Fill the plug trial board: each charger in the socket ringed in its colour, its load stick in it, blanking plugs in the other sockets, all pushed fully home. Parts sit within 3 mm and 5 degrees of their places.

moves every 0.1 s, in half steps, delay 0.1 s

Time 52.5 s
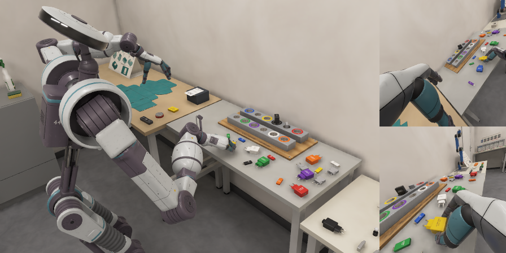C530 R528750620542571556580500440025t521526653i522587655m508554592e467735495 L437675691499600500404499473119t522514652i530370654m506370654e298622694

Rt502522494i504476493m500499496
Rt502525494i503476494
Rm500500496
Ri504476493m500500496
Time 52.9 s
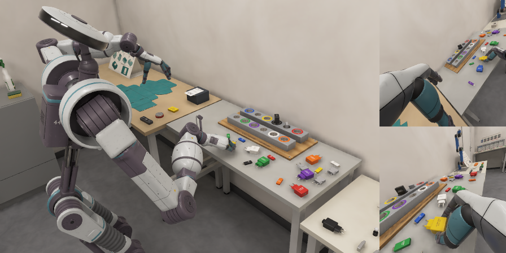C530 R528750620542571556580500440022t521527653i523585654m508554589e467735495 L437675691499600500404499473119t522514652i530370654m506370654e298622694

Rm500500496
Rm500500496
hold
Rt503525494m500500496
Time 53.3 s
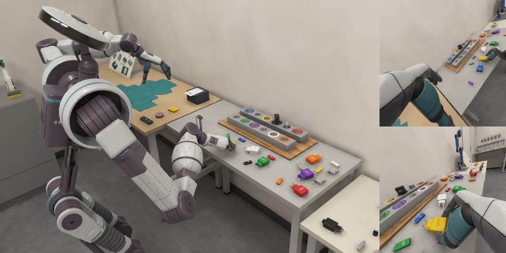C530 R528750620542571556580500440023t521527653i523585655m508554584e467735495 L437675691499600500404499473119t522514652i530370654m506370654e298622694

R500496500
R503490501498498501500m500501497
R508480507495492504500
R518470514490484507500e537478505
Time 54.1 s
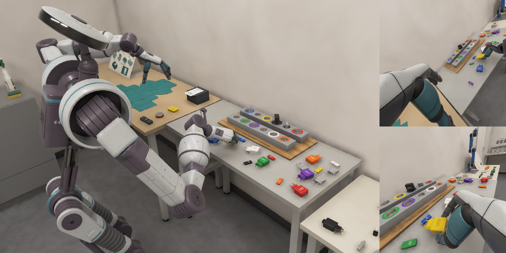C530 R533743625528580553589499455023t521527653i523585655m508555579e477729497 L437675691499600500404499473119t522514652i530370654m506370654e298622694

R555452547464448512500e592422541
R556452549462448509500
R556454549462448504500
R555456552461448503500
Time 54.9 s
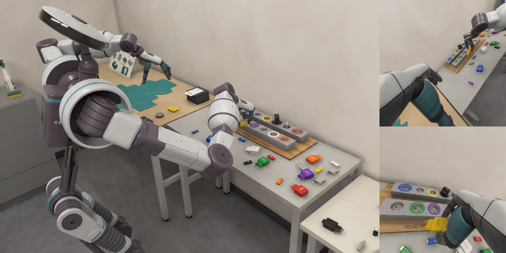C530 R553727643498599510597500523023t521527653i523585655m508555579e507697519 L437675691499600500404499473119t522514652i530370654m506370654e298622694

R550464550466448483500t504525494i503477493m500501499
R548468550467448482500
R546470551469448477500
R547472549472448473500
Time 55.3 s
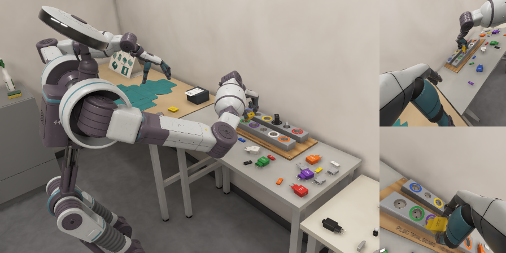C530 R565719653511598483580501560024t522526653i523585655m508556579e514678535 L437675691499600500404499473119t522514652i530370654m506370654e298622694

R544476548476448472500
R545480545477448471500
R544486546478448468500e506462526
R545492545481448465500e504470518
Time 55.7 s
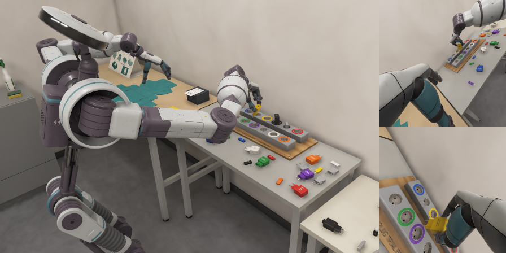C530 R575714662537589475554501584024t522526653i523585655m508556578e515669542 L437675691499600500404499473119t522514652i530370654m506370654e298622694

R546504542486450465500e502482510
R542516538491454467500
R534530530494462472500
R523544520497472479500
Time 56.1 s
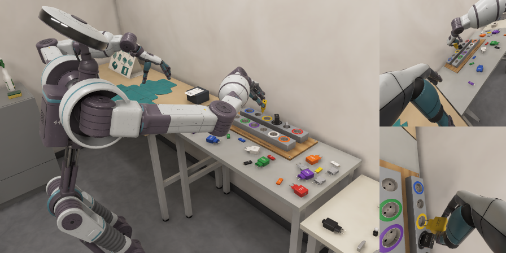C530 R585714671564575483525502597024t522526653i523585655m508556578e515667545 L437675691499600500404499473119t522514652i530370654m506370654e298622694

R513544514499482487500
R507536506499490494500
R502520504501496497500
hold
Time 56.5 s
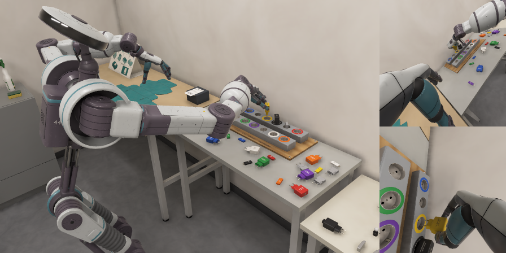C530 R588721673571570489514502599024t522526653i523585655m508556578e513669545 L437675691499600500404499473119t522514652i530370654m506370654e298622694

hold
hold
hold
hold
R501504497498498501500t503529492i504473491
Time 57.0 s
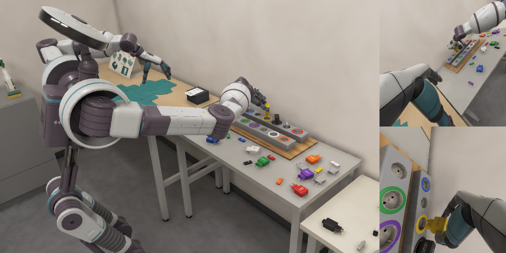C530 R588722673571570489514501599024t522526653i523585655m508556578e513670545 L437675691499600500404499473119t522514652i530370654m506370654e298622694

R500510496497496499500t503530492i505472491
R501520497t503531492
R499530498498498501500
R500528500
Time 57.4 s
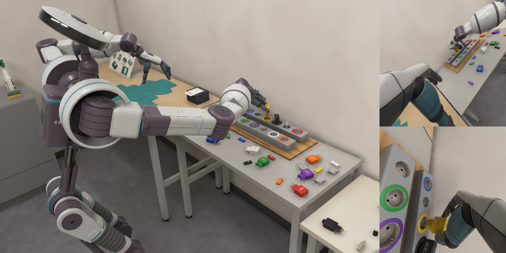C530 R588724673571569490512502599023t522527653i523584655m508556578e513671545 L437675691499600500404499473119t522514652i530370654m506370654e298622694

R500522500
hold
hold
R500502500
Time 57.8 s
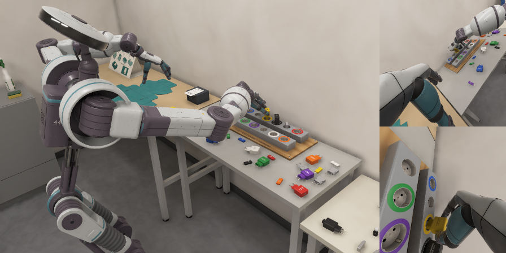C530 R588729673571570489512503599023t522527653i524585655m508556578e512672545 L437675691499600500404499473119t522514652i530370654m506370654e298622694

R500502500
hold
R500506500
R500514500
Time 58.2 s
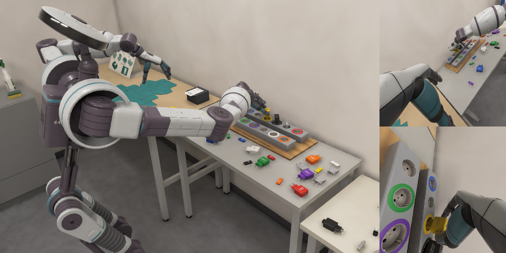C530 R588729673571570489512503599023t522527653i524585655m508556578e512672545 L437675691499600500404499473119t522514652i530370654m506370654e298622694

R499522498
R500528496
R502530495
R505528496
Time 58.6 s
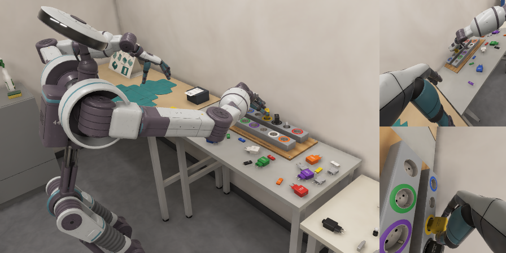C530 R588731673571569490512503599023t521527653i523585655m508556578e511674546 L436675690499600500404499473119t522514652i530370654m506370654e298622694

R502526495e499502498
hold
R504512498t503529492i505470490
R503504501
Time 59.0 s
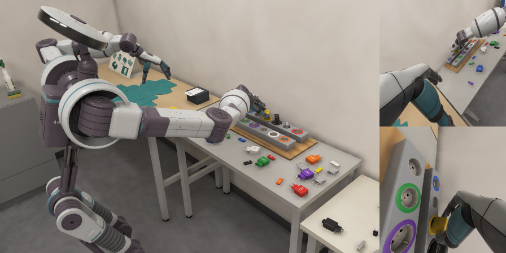C530 R588733672571569490512502599023t521528653i523586655m508556578e511674546 L436675690499600500404499473119t522514652i530370654m506370654e298622694

R504500503
hold
hold
hold
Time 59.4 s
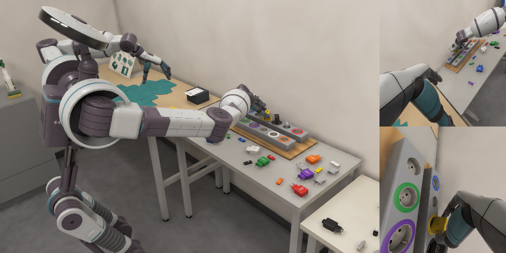C530 R588732673571570489512503599023t522528653i523585655m508556578e511673546 L437675691499600500404499473119t522514652i530370654m506370654e298622694

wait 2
R500500500t500515497i502484496
Rt499500500i500499500
Rt500499500i500501500
hold
R500500500t501500500i500501500
R500498500
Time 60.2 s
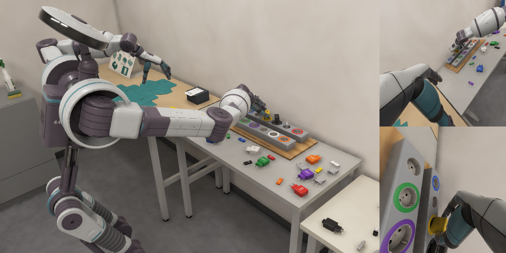C530 R588732673571570489512503599026t522525653i522587655m508556578e511673546 L437675691499600500404499473119t522514652i530370654m506370654e298622694

R500488500t500496500i500505500m500500501
R501476497t499492500i499510500m500499506
R502450486502502504500t499492500m500500507
R501432469502506508500t499496500m500500507
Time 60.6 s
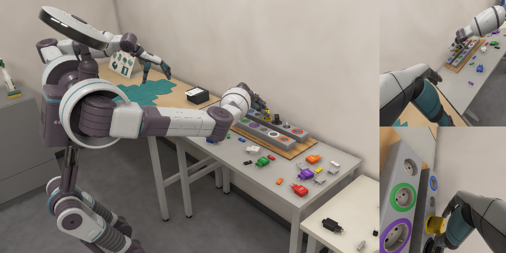C530 R588729672571570490512503599035t522520653i522594655m508555582e512672545 L437675691499600500404499473119t522514652i530370654m506370654e298622694

R506424442502510514500i500501500m500500507
R506434418504514522500t500501500m500499506e538472425
R512452397506518526500m500499505e537480410
R510470389507520530500m500499503e531488406
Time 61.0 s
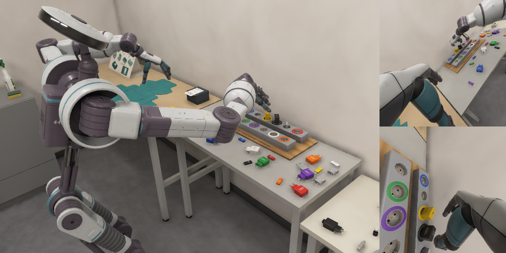C530 R589715660562577486519502598038t521518653i522597655m508555590e518668534 L437675691499600500404499473119t522514652i530370654m506370654e298622694

R511490387506520532500
R511496387508520532500
R510504385510520531500
R511510382509520529500
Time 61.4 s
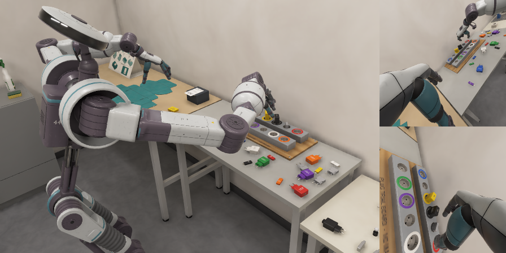C530 R590713637543589484531501595037t521518653i522597655m508554592e523667515 L437675691499600500404499473119t522514652i530370654m506370654e298622694

R511514382511520528500e502508400
R509518383512520530500
R511522382514520529500
R511526382514520529500
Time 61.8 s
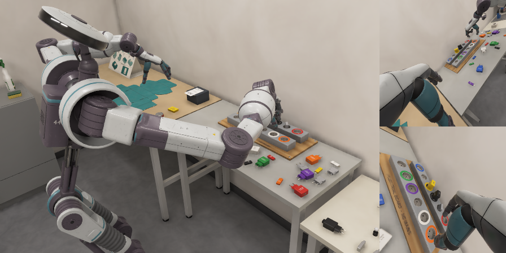C530 R591717611521597489545501589037t521518653i522597655m508554592e523670490 L437675691499600500404499473119t522514652i530370654m506370654e297622694

R510528385515520526500
R510526385515520526500e481508403
R510528385516520525500e477506403
R510530385518520525500e471504405
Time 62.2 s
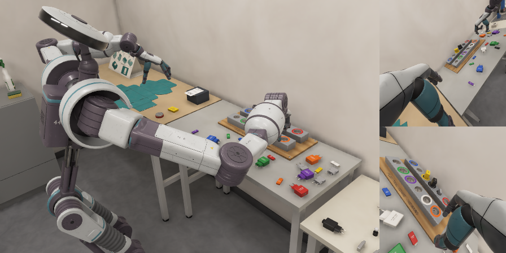C530 R592723589503600497557501582037t521518653i522597655m508554592e518673470 L437675691499600500404499473119t522514652i530370654m506370654e298622694

R508530386518518525500e466506408
R510530385520518524500e465504411
R509534383520520524500 L500502500500500500500
R510530385521520521500
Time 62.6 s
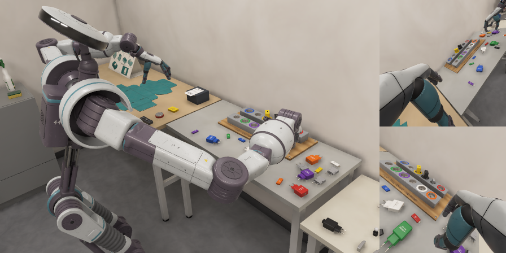C530 R594729566487598512567500574037t521518653i522597655m508554592e511674451 L437675691499600500404499473119t522514652i530370654m506370654e297622694

R508532386521518521500
R508534386521518521500
R508534386523520520500
R507534388522518518500e459496435
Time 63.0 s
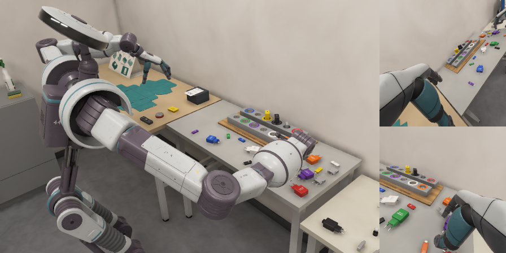C530 R595735544476593529577500564037t521518653i522597655m508554592e503674436 L437675691499600500404499473119t522514652i530370654m506370654e297622694

R506534395521518517500
R505532407519516513500
R505528425516512510500
R504526443513508509500
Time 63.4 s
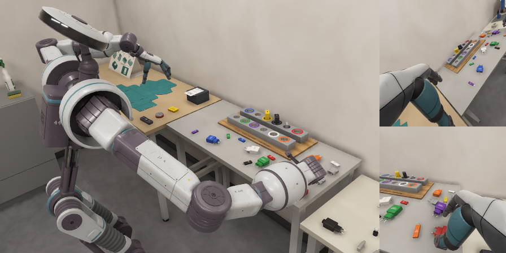C530 R596741525471585544583499556037t521518653i522597655m508554592e495675427 L437675691499600500404499473119t522514652i530370654m506370654e297622694

R503520463508506507500
R501516479504504505500
R501508493
R499504498
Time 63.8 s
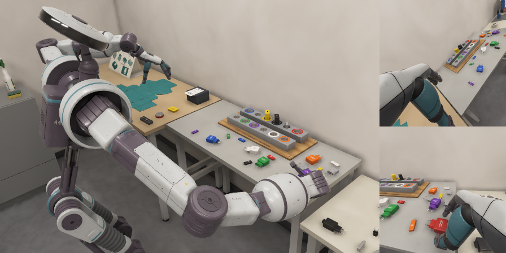C530 R596744520470582548585500553037t521518653i522597655m508554592e494676426 L437675691499600500404499473119t522514652i530370654m506370654e297622694

hold
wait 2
R507504506
R514508511
R514522511
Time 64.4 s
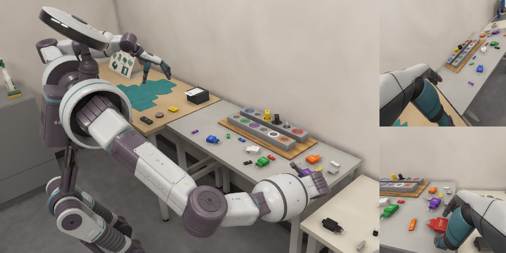C530 R596744520470582548585500553037t521518653i522597655m508554592e494677426 L437675691499600500404499473119t522514652i530370654m506370654e298622694

R511534508
R504536503
R501524502499500498500
R500512500
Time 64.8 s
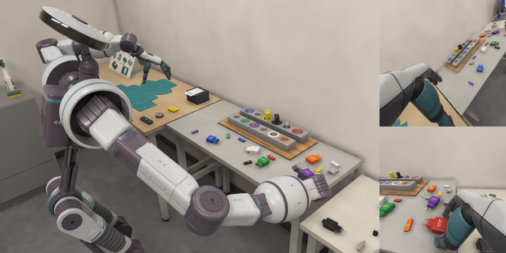C530 R598750522469582548585500553037t521518653i522597655m508554592e495681431 L437675691499600500404499473119t522514652i530370654m506370654e298622694

hold
hold
hold
Rt500503500i500496500
Rt500505500i500495500
